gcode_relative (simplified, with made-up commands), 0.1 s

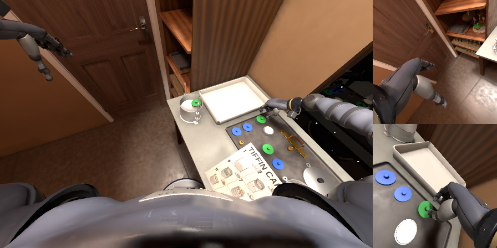R 531 -462 887, 0 0 -100, 81 59 0, 15, tips 15 26 125, 15 68 125, 7 44 74, -10 40 66, -22 39 59. L 479 400 1243, 0 0 -100, -100 0 0, 96, tips 15 12 123, 21 -106 124, 4 -106 125, -13 -107 122, -28 -104 102. Base. Camera 117 -1 1485, 51 0 -86, 0 -100 0

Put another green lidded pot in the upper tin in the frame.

T1 G91 G1 X-0.1 Y-0.5 Z-0.4 A0.0 B0.0 C0.0 S14.5
